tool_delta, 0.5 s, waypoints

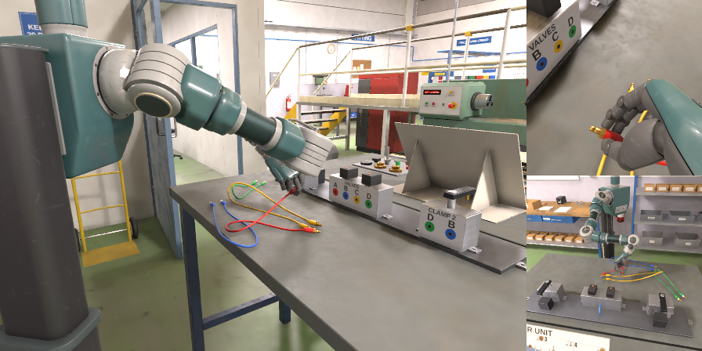R 94 328 1048, 22 89 39, 58 20 -79, 8, tips 14 34 124, 24 56 125, 6 57 125, -10 43 56, -22 42 51. Base. Camera 415, -1 26 97, 100 2 0

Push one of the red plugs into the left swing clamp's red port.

R500501500500500500492t505526490i498488495m499487493r500500500l501499501 B618573462
